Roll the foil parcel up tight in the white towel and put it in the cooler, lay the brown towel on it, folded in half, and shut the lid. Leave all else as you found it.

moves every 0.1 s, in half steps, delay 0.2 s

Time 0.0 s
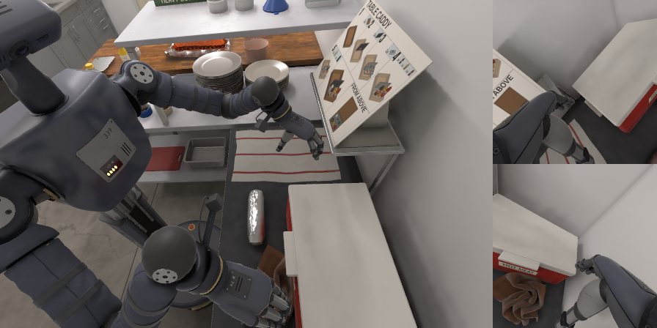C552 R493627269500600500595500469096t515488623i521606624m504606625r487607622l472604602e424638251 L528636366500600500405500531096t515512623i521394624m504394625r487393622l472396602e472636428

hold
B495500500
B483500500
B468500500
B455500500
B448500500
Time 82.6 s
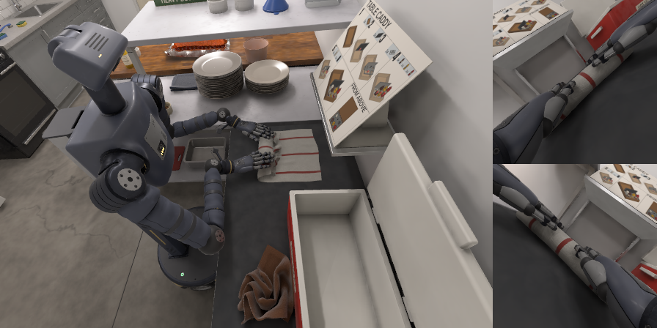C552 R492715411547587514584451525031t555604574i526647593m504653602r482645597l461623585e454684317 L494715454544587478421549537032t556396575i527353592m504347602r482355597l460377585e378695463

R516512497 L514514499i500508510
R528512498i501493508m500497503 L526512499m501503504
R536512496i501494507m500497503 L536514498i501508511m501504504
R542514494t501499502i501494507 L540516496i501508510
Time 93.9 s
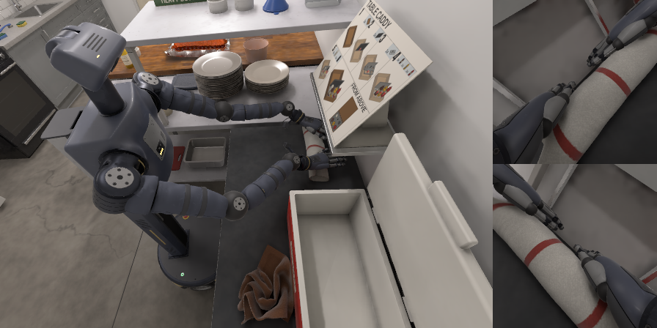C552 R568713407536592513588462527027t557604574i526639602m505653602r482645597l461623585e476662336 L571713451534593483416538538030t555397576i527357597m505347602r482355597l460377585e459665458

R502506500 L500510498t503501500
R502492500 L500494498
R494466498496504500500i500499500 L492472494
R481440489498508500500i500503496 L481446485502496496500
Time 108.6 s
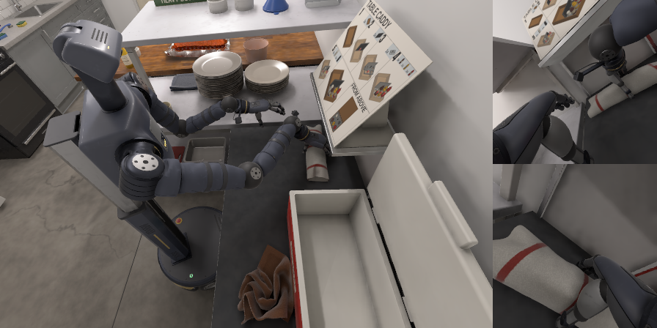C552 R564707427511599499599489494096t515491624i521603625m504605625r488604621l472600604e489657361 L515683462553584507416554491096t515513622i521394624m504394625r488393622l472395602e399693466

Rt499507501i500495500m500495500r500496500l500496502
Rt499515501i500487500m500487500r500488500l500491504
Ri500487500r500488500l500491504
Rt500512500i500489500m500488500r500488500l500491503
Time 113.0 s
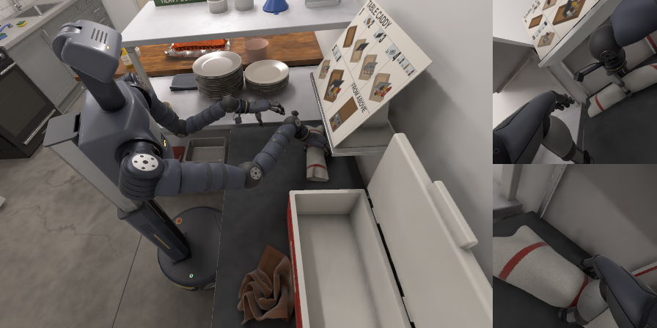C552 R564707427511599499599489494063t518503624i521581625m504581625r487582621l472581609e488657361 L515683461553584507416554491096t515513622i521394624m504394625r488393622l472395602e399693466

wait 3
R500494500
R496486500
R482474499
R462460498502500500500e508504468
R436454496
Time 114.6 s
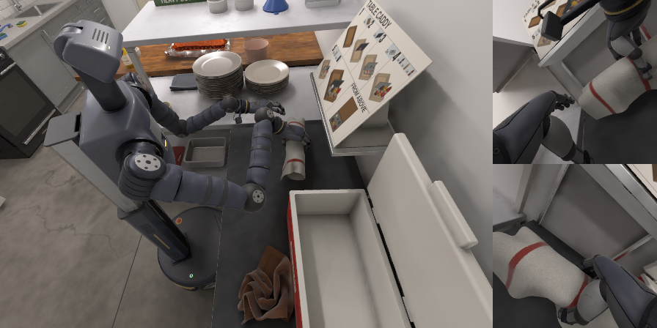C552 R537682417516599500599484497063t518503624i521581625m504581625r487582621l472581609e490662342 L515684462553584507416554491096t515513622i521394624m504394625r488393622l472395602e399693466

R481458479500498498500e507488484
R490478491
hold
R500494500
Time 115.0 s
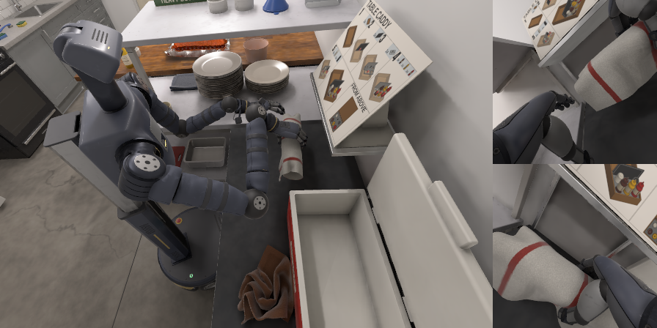C552 R532672410519598501598481499063t518503624i521581625m504581625r487582621l472581609e492660335 L515684461553584507416554491096t515513622i521394624m504394625r488393622l472395602e399693466

hold
hold
hold
R498494500
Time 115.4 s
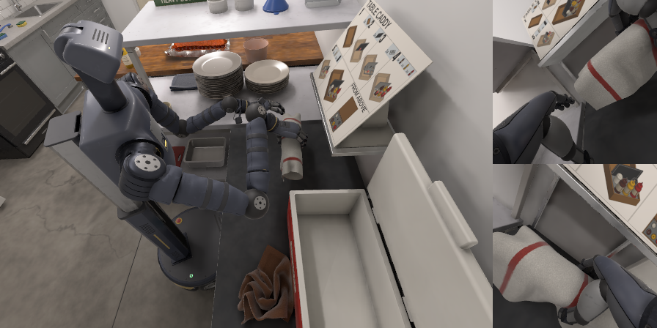C552 R532672410519598500598481499063t518503624i521582625m504581625r487582621l472581609e492659335 L515684461553584507416554491096t515513622i521394624m504394625r488393622l472395602e399693466

hold
hold
hold
hold
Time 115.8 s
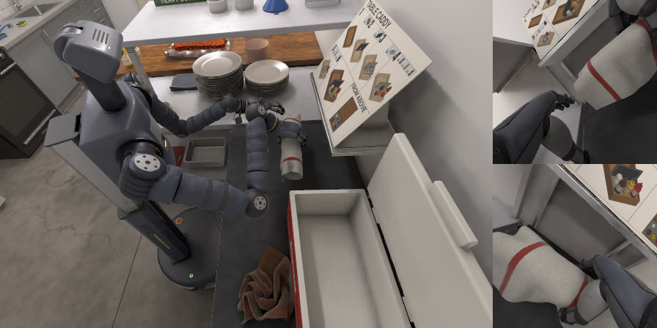C552 R532672410519598500598481499063t518503624i521581625m504581625r487582621l472581609e492659335 L516684461553584507416554491096t515513622i521394624m504394625r488393622l472395602e399693466

hold
R498494500
hold
hold
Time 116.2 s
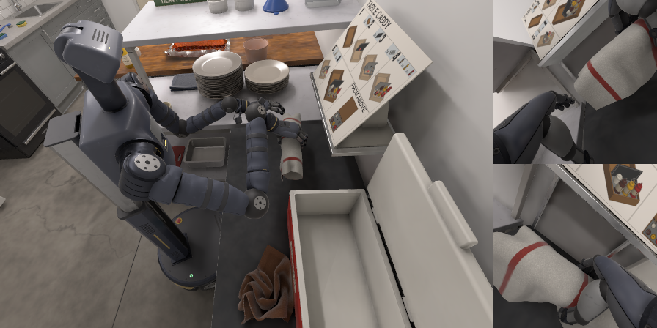C552 R532672410519598500598481499063t518503624i521581625m504581625r487582621l472581609e492659335 L515684461553584507416554491096t515513622i521394624m504394625r488393622l472395602e399693466

hold
hold
hold
hold
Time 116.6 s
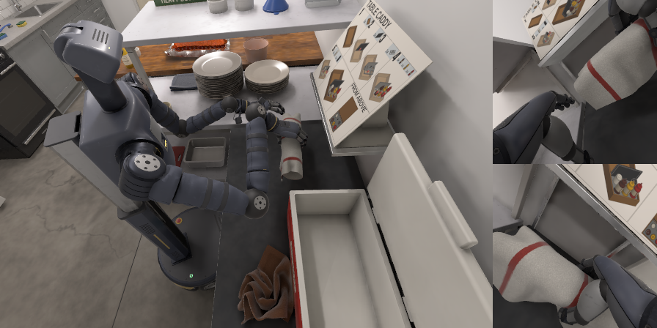C552 R532672410519598500598481499063t518503624i521581625m504581625r487582621l472581609e492659335 L515684461553584507416554491096t515513622i521394624m504394625r488393622l472395602e399693466

hold
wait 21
R497482490
R495468476500500498500
R492448458500498496500
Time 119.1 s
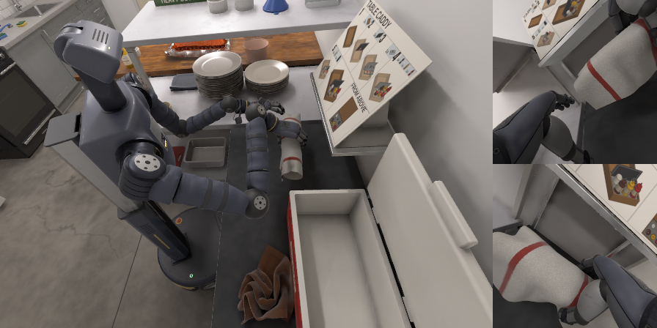C552 R532671410519598500598481499063t518503624i521581625m504581625r487582621l472581609e492659335 L515684462553584507416554491096t515513622i521394624m504394625r488393622l472395602e399693466

R491432445500496496500
R492420437500498494500
R490420431498498494500e509466450
R490426427e507464442
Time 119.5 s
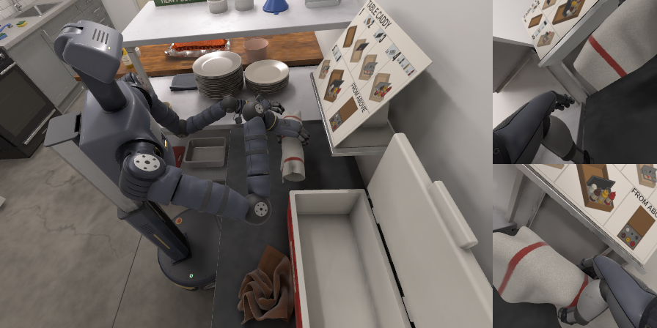C552 R531660400522598501598478501063t518503624i521581625m504581625r487582621l472581609e493656329 L515684461553584507416554491096t515513622i521394624m504394625r488393622l472395602e399693466

R494438422500500498500
R499458412
R501474404500502502500e477474407
R502484398500502504500e466464392
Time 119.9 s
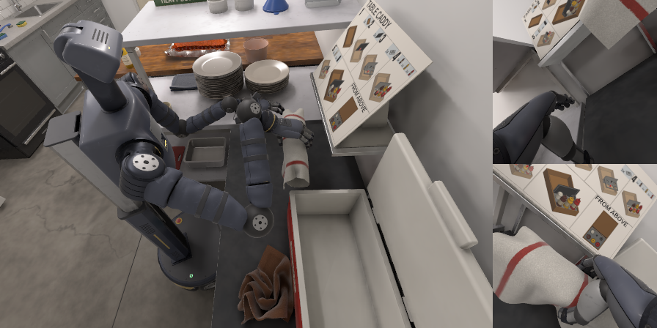C552 R530646384525597501597475502063t518503624i521581625m504581625r487582621l472581609e494650317 L515684462553584507416554491096t515513622i521394624m504394625r488393622l472395602e399693466

R502486396500504504500e456470395
R502488396500504504500e445472401
R502488398500504504500e437468404
R508488398500504504500e431460408
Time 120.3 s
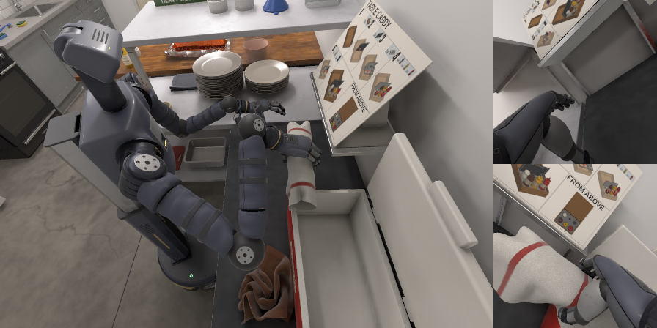C552 R532643361523597501597477500063t518503624i521581625m504581625r487582621l472581609e487644295 L516683461553584507416554491096t515513622i521394624m504394625r488393622l472395602e399693466

R516492401500502506500e427452414
R525498403500502506500e430448430
R535502406500502506500e433446440
R541504406500502506500e435436448
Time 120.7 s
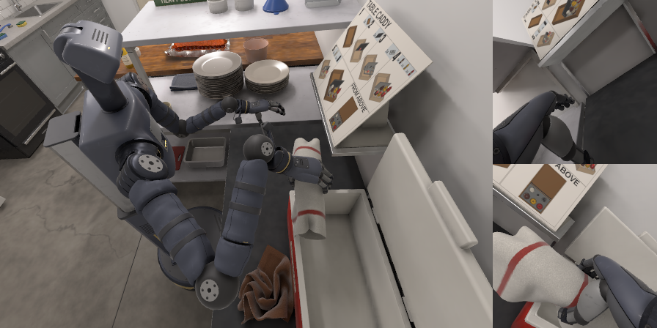C552 R535643339519598500598481498063t518503624i521581625m504581625r487582621l472581609e473635275 L515683461553584507416554491096t515513622i521394624m504394625r488393622l472395602e399693466

R543502406500500506500e442426459
R543502408500500504500
R541504408500500504500
R541510412502500506500
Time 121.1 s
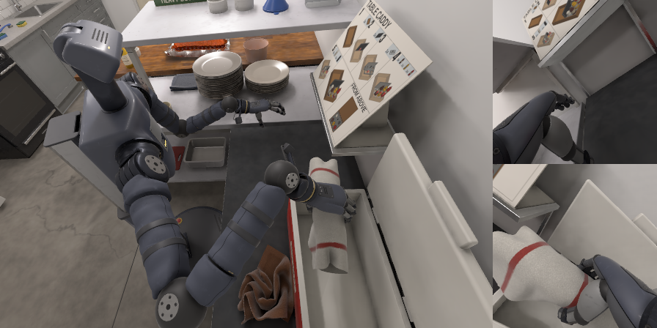C552 R545645319514599500599486498063t518503624i521582625m504581625r487582621l472581609e459621263 L516684461553584507416554491096t515513622i521394624m504394625r488393622l472395602e399693466

R541518418502500506500
R534538438500500504500
R524560457500500504500
R517580477500502506500
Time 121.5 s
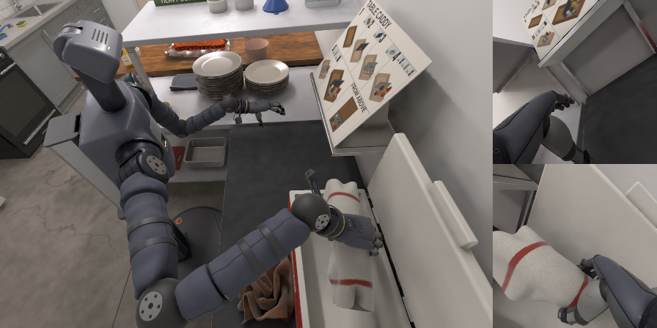C552 R554649300510600501599490498063t518503624i521582625m504581625r487582621l472581609e455613261 L515683461553584507416554491096t515513622i521394624m504394625r488393622l472395602e399693466

R515590489
R512594493500500504500
R510588493500500506500
R506580498500500506500
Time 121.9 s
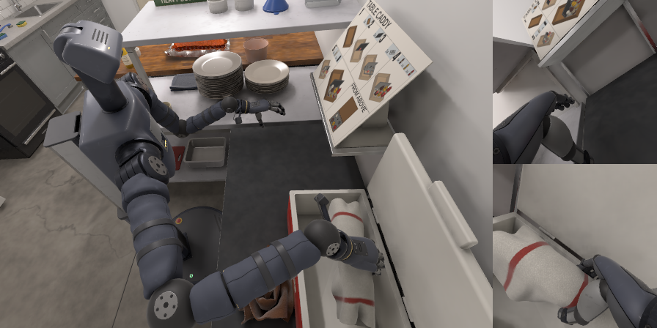C552 R559668295506600500600494497064t518503624i521582625m504581625r487582621l472581609e457618262 L515683461553584507416554491096t515513622i521394624m504394625r488393622l472395602e399693466

R502572500500500506500
R498564502500500506500
R494556504500500508500
R486546501499500510500
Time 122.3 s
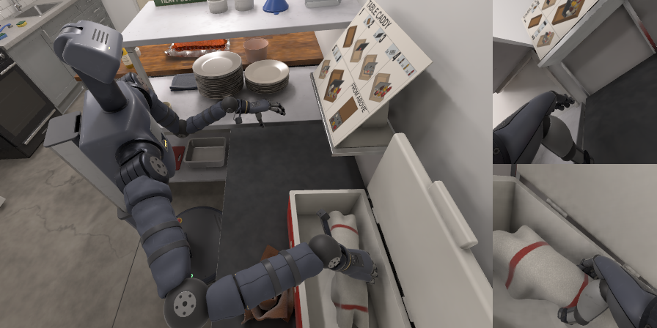C552 R560687294501600500600499497064t518503624i521582625m504581625r487582621l472581609e460628264 L516683461553584507416554491096t515513622i521394624m504394625r488393622l472395602e399693466

R480540501501500514500
R478530503501500514500
R478522505501500514500
R478516503501500514500
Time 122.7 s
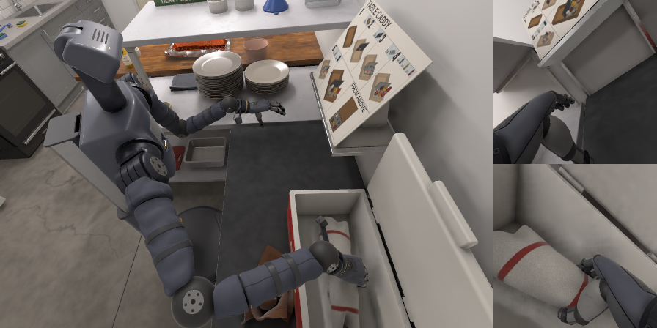C552 R557698294492600501600508497064t518503624i521582625m504581625r487582621l472581609e461634266 L516683461553584507416554491096t515513622i521394624m504394625r488393622l472395602e399693466

R482512501499500512500
R486508501500500508500
R490504501r500497500
R494502502
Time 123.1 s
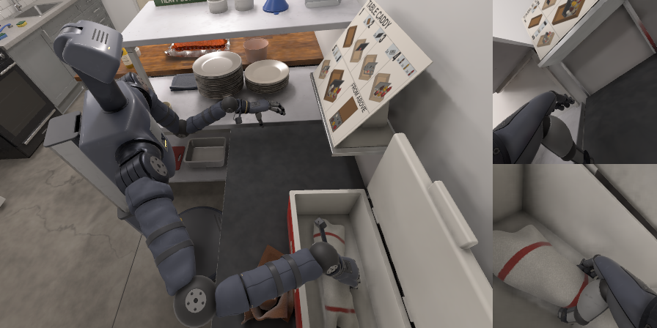C552 R553702294483599500599517497063t518503624i521582625m504581625r487582621l472581609e462636267 L515683461553584507416554491096t515513622i521394624m504394625r488393622l472395602e399693466

hold
hold
hold
hold
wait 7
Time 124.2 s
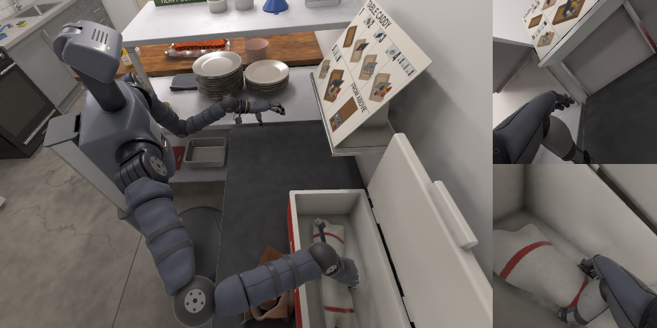C552 R552702294483599501599517497063t518503624i521582625m504582625r487582622l472581609e462636267 L515683461553584507416554491096t515513622i521394624m504394625r488393622l472395602e399693466

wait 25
R500496500500500500500
hold
hold
hold
hold
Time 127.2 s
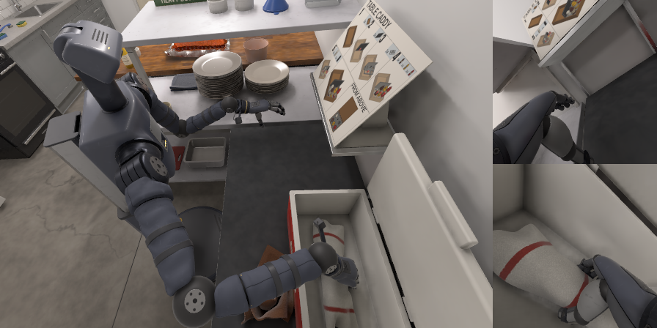C552 R552702294484599501599516497063t518503624i521582625m504582625r487582622l472581609e462636267 L515683461553584507416554491096t515513622i521394624m504394625r488393622l472395602e399693466

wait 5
R498498502500500500500
Rt498524499i500489499m500494499r501499500l501499501
R498498500t497512501i500498501m500501500r501503500l501503501
Rt497502501i500507500m500508500r500508500l501510499
Rt497499500i500508500m500509500r500508500l501507499
Ri500507500m500508500r500506500l501505499
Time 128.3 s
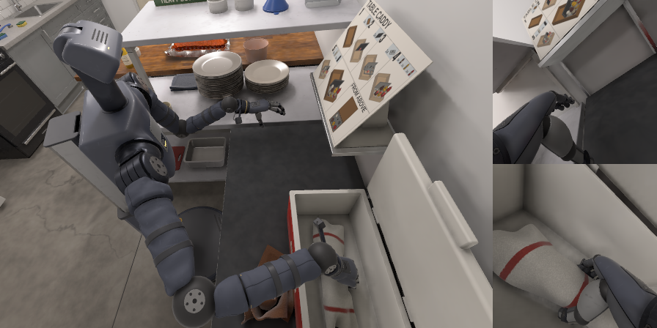C552 R552702294484599501599516497064t518504624i521583625m504582625r488584622l472583609e462636267 L515683461553584507416554491096t515513622i521394624m504394625r488393622l472395602e399693466

Rm500504500r500502500l500501500
R500502502t500495500i500506500m500505500r500505500l500504499
R498504502500500502500t500498500i500501500m500501500r500501500l499502499
R496492502t500494500i500505500m500506500r500506500l499507497
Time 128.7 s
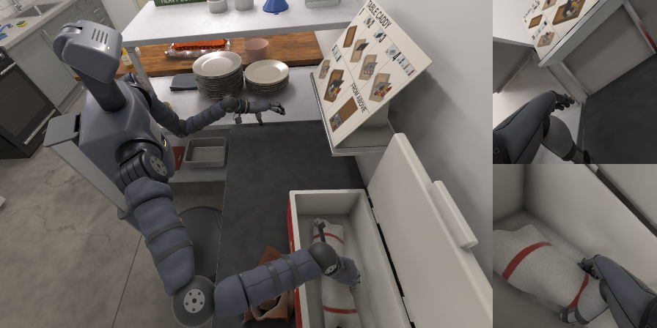C552 R552702294484599501599516497074t515503624i521592626m504592625r487592622l473591608e462636267 L515683461553584507416554491096t515513622i521394624m504394625r488393622l472395602e399693466

R496478500500498500500i500504500m501507500
R500454500500498496500m501505500
R500436500500500494500t500499500i500499500m501500500r500501500l500501500
R496422502500498492500i500499500m500498500
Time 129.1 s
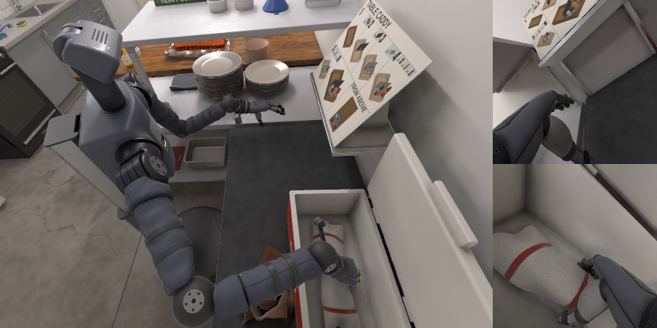C552 R552700295483599500599517498086t515497624i521598626m504597625r487597622l472597606e461634266 L515683461553584507416554491096t515513622i521394624m504394625r488393622l472395602e399693466

R492418506501492490500t500503500r500499500l500502499
R487412509501486490500t500505501r500495500l500496502
R483404513501482490500t500502500r500499500l500498501
R477402517501480490500t500503500i500496500m500495500r500496500l500496502
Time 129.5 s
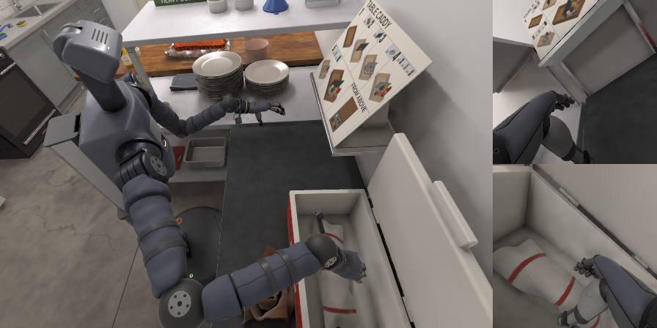C552 R551684295489599500599511500086t515496624i521597626m504598625r487598622l472599605e458624263 L515683461553584507416554491096t515513622i521394624m504394625r488393622l472395602e399693466

R471404520500478492500t500503500r500496500l500497501
R459416522502476494500t500504500i500496500m500495500l500496502
R447432523502474496500t500504500i500496500m500496500r500496500l500497501
R449454519502478498500r500498500
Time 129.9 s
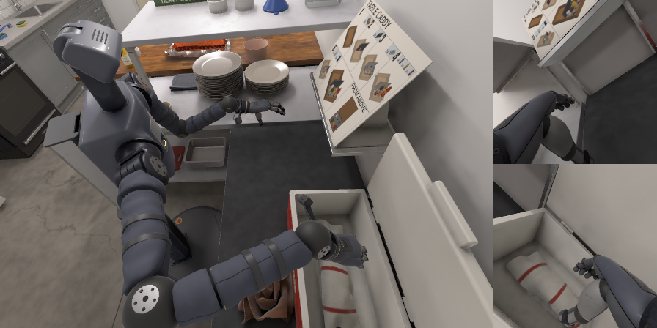C552 R546664298497600499599503515078t515501624i521594626m504594625r487593622l472595607e452604261 L515683461553584507416554491096t515513622i521394624m504394625r488393622l472395602e399693466

R461472514502484500500i500501500m500499500
R479488509500492500500t500507500i500498500m500498500
R494498504t500501500i500501500m499500500
Rt500499500i500498500m500499500l500499500
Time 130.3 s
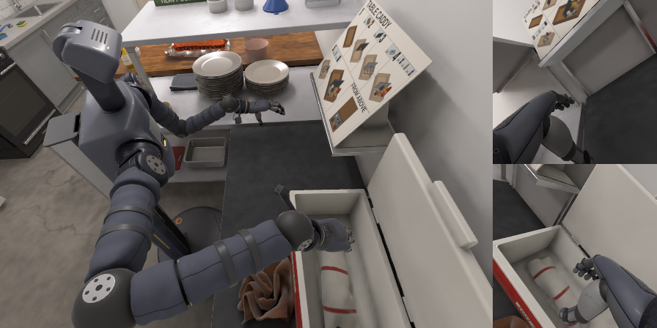C552 R536652302499600500595501531071t515504624i521591626m504590625r487590622l472592608e442592260 L515683461553584507416554491096t515513622i521394624m504394625r488393622l472395602e399693466

hold
Rl500499501
Rl500499501
hold
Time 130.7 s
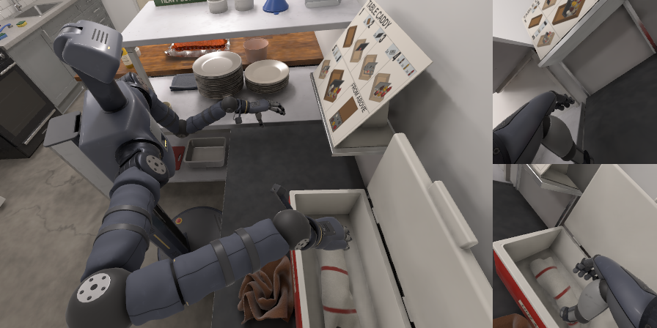C552 R535652303499600500595501532069t515505624i521590626m504589625r487590622l472591608e442591260 L515683461553584507416554491096t515513622i521394624m504394625r488393622l472395602e399693466

Rl500501500
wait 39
R500500502
R504500506500498500500 L500500498 B500500496
R505500512 L504500492500502500500 B500500491
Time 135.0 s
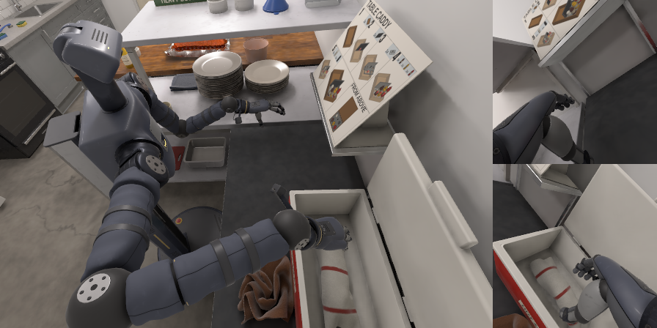C552 R535652303499600500595501532070t515505624i521590626m504589625r487590622l472591609e442592260 L515683461553584507416554491096t515513622i521394624m504394625r488393622l472395602e399693466

R507500512500498500500 L509500484500504500500 B500500486
R509500515500496500500 L509500480500504500500 B500500483
R511500519500496500500 L507498484 B500500482
R513500525500494500500 L505498490500502500500 B500500482
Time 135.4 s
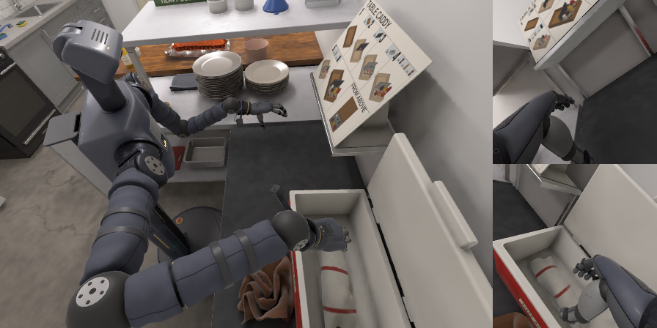C552 R535652302499600500595501531070t515505624i521590626m504589625r487590622l472591609e441593259 L518684457553584505416554494096t515513622i521394624m504394625r488393622l472395602e402693465

R514498529500494500500e526538497 B500500484
R516500529500494500500e528544498 L498502504500500500500 B500500488
R515500527e524546497 L495500512500498500500 B500500493
R513500525500496500500e524544499 L493500518500496500500
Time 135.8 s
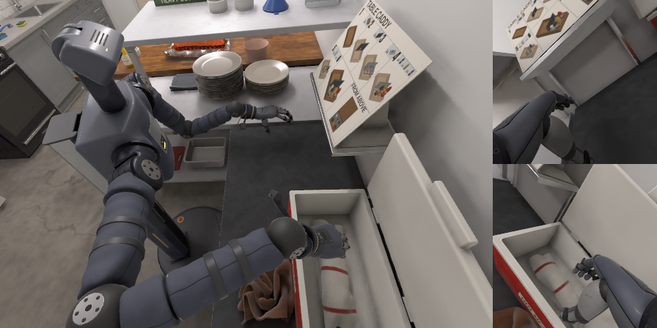C552 R533652298499600500595501530070t515505624i521590626m504589625r487590622l472591609e439599256 L523683447554584501416554500096t515513622i521394624m504394625r488393622l472395602e407693463

R511498521500496500500 L491500520500496500500
R507500514 L493500516
R505500510500498500500 L495500510500498500500
R502500504
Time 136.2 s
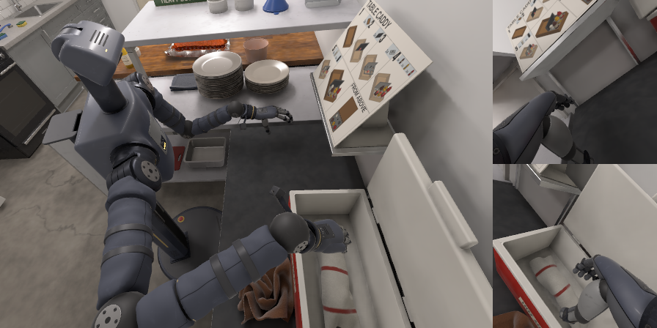C552 R535652302499600500595501532070t515505624i521590626m504589625r487590622l472591609e442609255 L522683448554584502416554499096t515513622i521394624m504394625r488393622l472395602e407693464

hold
hold
hold
hold
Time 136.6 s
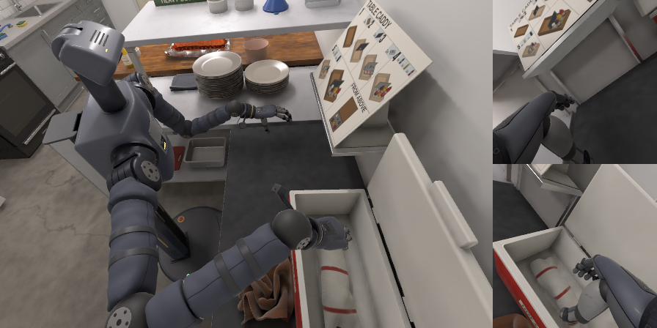C552 R535652303499600500595501532070t515505624i521590626m504589625r487590622l472591609e444612255 L522683449554584502416554498096t515513622i521394624m504394625r488393622l472395602e406693464

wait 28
R500500502
R502500502 B500500498
R502500504 L502500496 B500500496
R504498506500498500500 L502500492500502500500 B500500493
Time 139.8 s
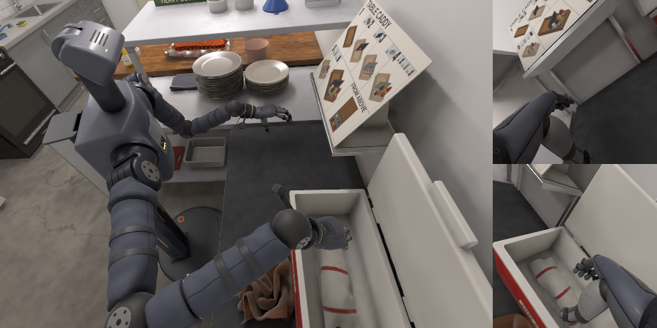C552 R535652303499600500595501532070t515505624i521590626m504589625r487590622l472591609e444612255 L522683449554584502416554498096t515513622i521394624m504394625r488393622l472395602e406693464

R504498508 L505500490 B500500491
R505500510500498500500 L505500490500502500500 B500500489
R509500515500498500500e524542509 L502498492 B500500488
R513500521500496500500 L502498494500502500500 B500500486
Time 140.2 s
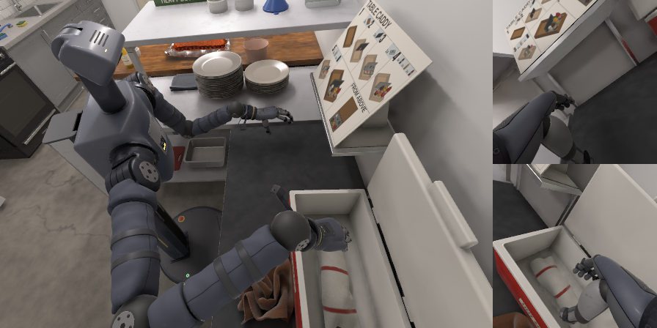C552 R535652302499600500595501532070t515505624i521590626m504589625r487590622l472591609e444617255 L524684446554584501416554501096t515513622i521394624m504394625r488393622l472395602e408693463

R515500527500494500500 L502500494 B500500484
R514500529500494500500 L502500492500502500500 B500500483
R516500531500494500500 L502500492 B500500482
R520500535500494500500 L502500492 B500500480
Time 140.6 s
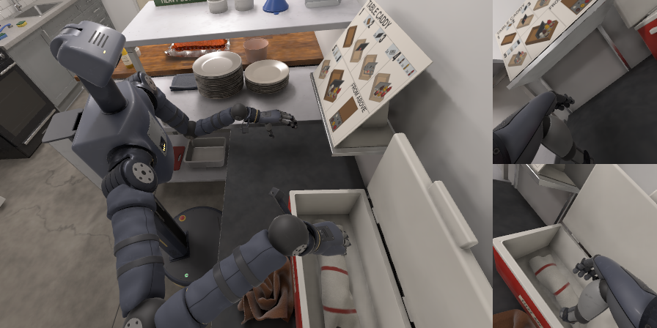C552 R534652300499600500595501530070t515505624i521590626m504589625r487590622l472591609e445627255 L527683438553584498416554505096t515513622i521394624m504394625r488393622l472395602e413693462

R522500537500494500500 L502500494500502500500 B500500479
R522500539500492500500 L502500494 B500500478
R524500541500492500500 L500500496 B500500477
R524500543500492498500 L500500496 B500500477
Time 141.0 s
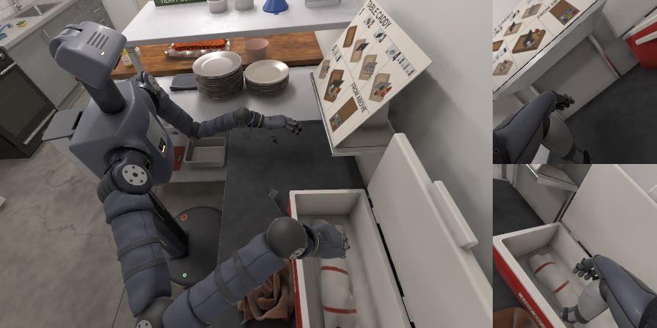C552 R533652298498600500596501529070t515505624i521590626m504589625r487590622l472591609e446635257 L530683428553584494416554511096t515513622i521394624m504394625r488393622l472395602e418693459

R525500546500490498500 L500500496 B500500477
R525500548500490500500 B500500476
R527498548500492500500 L500500498 B500500476
R527500548500492500500 B500500477
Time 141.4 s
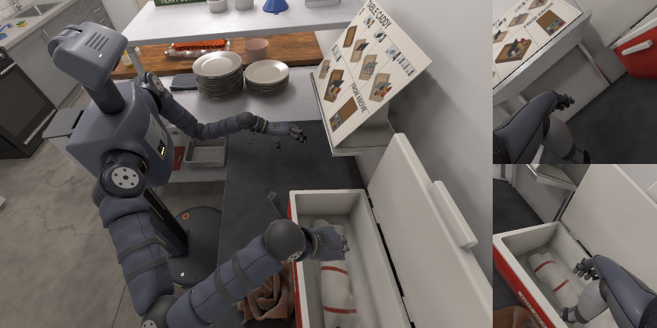C552 R532652297499600500596501529070t515505624i521590626m504589625r487590622l472591609e446640259 L533683416553584490417554517096t515513622i521394624m504394625r488393622l472395602e424693456

R527500548500490500500 L500500502 B500500477
R527500548500490500500 B500500477
R525500546500492500500 B500500478
R525500546500492500500 L500500504 B500500480
